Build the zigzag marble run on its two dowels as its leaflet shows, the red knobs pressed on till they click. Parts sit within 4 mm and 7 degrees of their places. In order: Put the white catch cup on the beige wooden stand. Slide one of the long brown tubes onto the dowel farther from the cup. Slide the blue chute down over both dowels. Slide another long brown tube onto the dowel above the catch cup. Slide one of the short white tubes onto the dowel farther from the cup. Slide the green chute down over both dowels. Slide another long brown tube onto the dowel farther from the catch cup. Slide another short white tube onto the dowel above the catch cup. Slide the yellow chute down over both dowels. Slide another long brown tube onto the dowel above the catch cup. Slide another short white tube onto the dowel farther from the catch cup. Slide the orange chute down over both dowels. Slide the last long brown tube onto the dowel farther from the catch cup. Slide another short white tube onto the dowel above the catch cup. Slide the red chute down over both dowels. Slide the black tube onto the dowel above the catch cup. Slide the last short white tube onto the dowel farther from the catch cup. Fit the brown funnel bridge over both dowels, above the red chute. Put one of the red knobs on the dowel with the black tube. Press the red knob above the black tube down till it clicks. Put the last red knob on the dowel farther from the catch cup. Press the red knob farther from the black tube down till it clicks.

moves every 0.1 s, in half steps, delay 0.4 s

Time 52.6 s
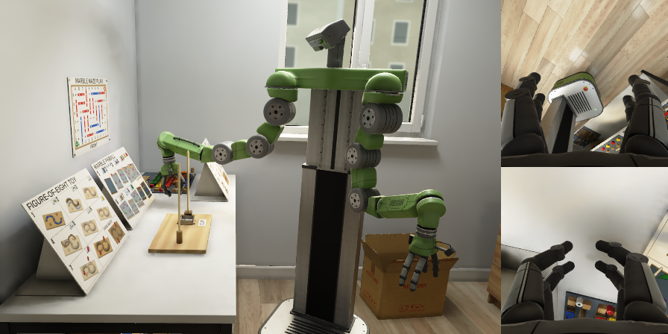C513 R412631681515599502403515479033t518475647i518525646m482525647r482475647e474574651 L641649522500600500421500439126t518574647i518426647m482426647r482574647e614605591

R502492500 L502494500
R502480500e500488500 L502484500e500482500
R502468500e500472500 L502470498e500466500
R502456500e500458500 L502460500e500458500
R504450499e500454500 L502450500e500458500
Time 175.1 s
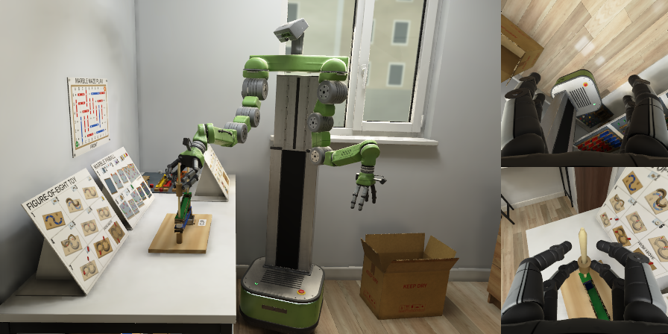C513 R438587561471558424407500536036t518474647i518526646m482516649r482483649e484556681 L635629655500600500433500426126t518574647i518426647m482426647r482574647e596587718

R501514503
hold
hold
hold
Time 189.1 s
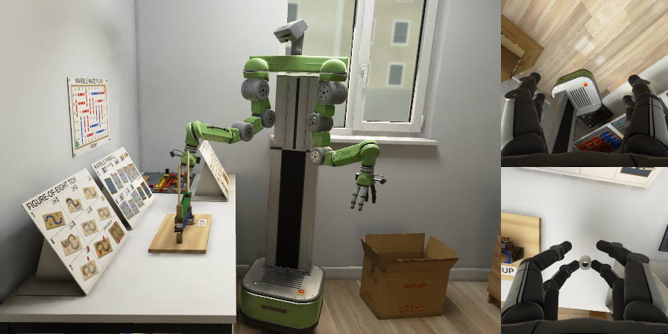C513 R427616666479598496479499598036t518474647i518526646m482517649r482485649e492560725 L635629655500600500433500426126t518574647i518426647m482426647r482574647e596587718

R585528407499470497500
R580526403498468499500
R577524400496468499500
R569518393496466499500
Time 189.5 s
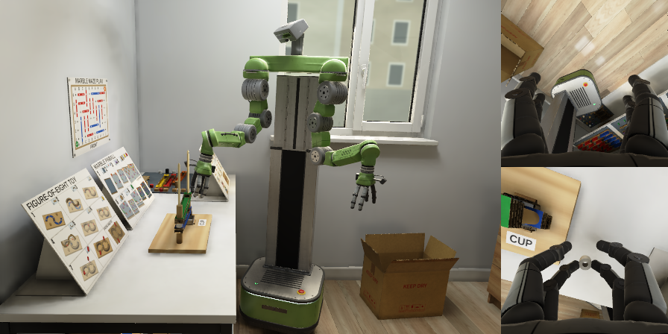C513 R446622648480598493462499592036t518474647i518526646m482517649r482485649e495562721 L635629655500600500433500426126t518574647i518426647m482426647r482574647e596587718

R562514388498464499500
R551508389498464499500
R542504396498468499500
R529500421496476499500
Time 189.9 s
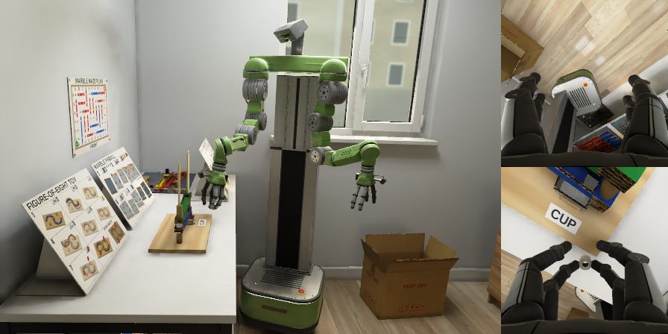C513 R463628627483598488442499581036t518474647i518526646m482517649r482485649e496562710 L635629655500600500433500426126t518574647i518426647m482426647r482574647e596587718

R517498449496484499500
R507498475
R502496490498496499500
hold
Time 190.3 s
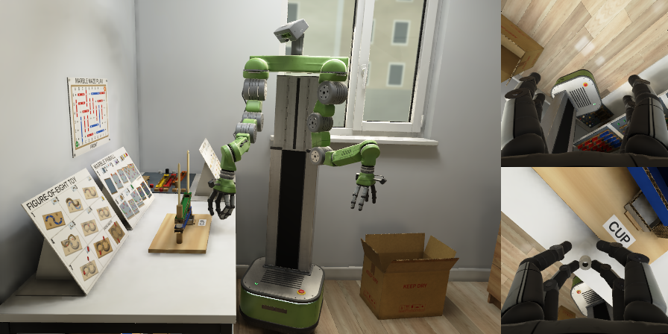C513 R473630604486598485424499565036t518474647i518526646m482517649r482485649e497557691 L635630655500600500433500426126t518574647i518426647m482426647r482574647e596587718

hold
hold
R499500502
hold
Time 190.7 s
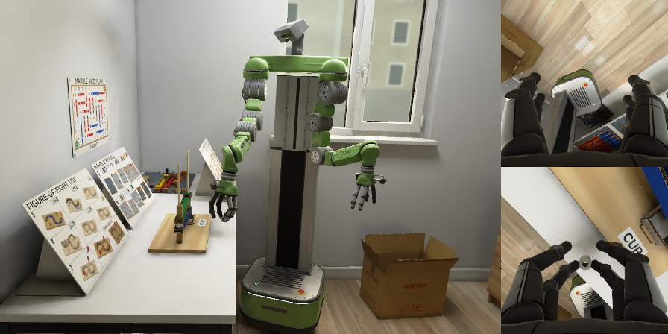C513 R475630599487598483421500561036t518474647i518526646m482517649r482485649e496554684 L635629655500600500433500426126t518574647i518426647m482426647r482574647e596587718

hold
R499498504
R498498506
hold
hold
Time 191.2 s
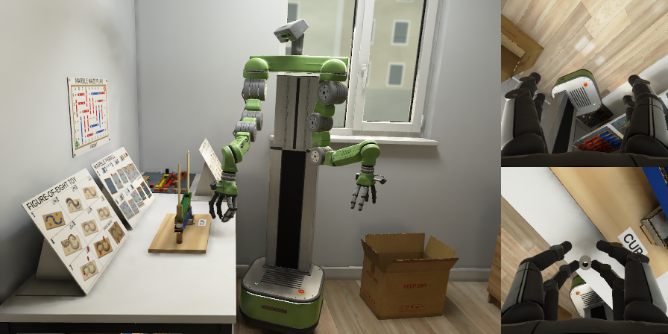C513 R475630599487598483421500561036t518474647i518526646m482517649r482485649e496554684 L635630655500600500433500426126t518574647i518426647m482426647r482574647e596587718

hold
R501508503
R501518503
R499530502
R500536500
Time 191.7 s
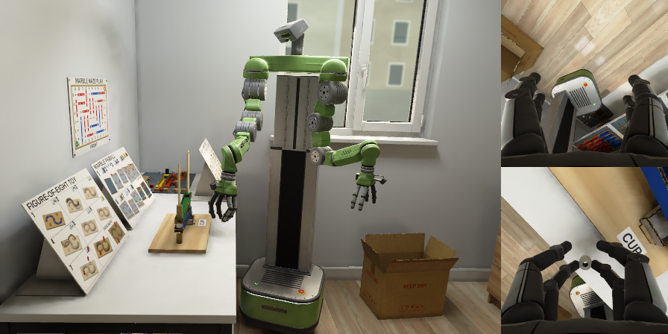C513 R474630599487598483421500561036t518474647i518526646m482517649r482485649e496554685 L635629655500600500433500426126t518574647i518426647m482426647r482574647e596587718

R499534502
R499524502
R499514502
R501508503
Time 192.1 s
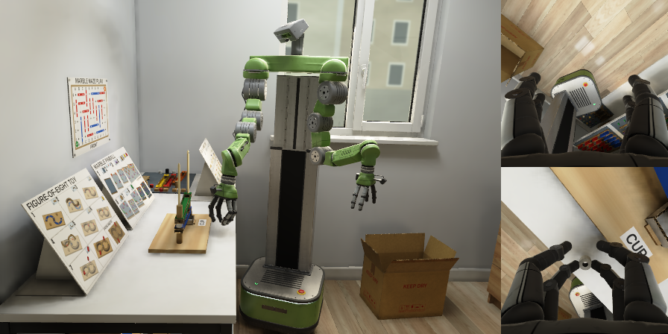C513 R474635599487598483421500561036t518474647i518526646m482517649r482485649e496555684 L635629655500600500433500426126t518574647i518426647m482426647r482574647e596587718

hold
hold
hold
Rm500511500r500489500
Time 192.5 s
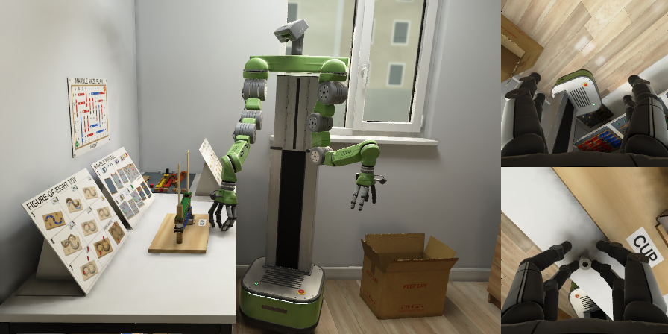C513 R474640599487598483421500561036t518474647i518526646m482517649r482485649e496556682 L635629655500600500433500426126t518574647i518426647m482426647r482574647e596587718

Rr500490500
Rr500490499
Rm500506499r500493499
Rm500501498r500497499
Rm500499498r500499499
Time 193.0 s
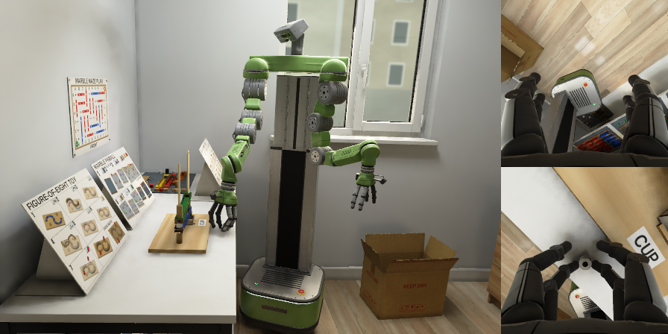C513 R474640599487598483421500561036t518474647i518526646m482520649r482481649e496556683 L635629655500600500433500426126t518574647i518426647m482426647r482574647e596587718

Rr500501499
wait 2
R499492502
R499482502
R501466503497500501500
